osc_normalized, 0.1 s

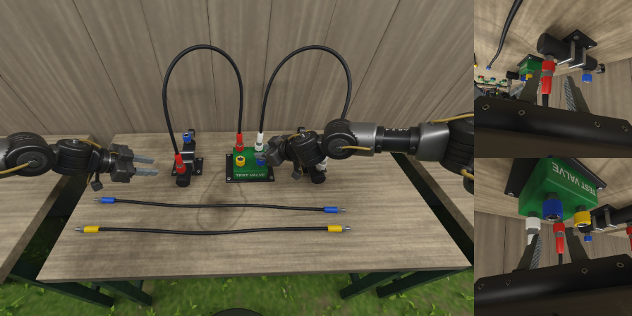R 643 -108 132, 60 47 -65, -69 71 -13, 40. L 574 258 145, 39 -64 -66, 89 44 10, 40. Base. Camera 130 -2 659, 68 -2 -74, -3 -100 0

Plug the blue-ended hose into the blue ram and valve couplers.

[-0.053, -0.070, -0.013, -0.088, 0.047, 0.040, 0.27, -0.014, 0.056, -0.012, 0.094, 0.020, -0.032, 0.27, 0.000, 0.000, 0.000]
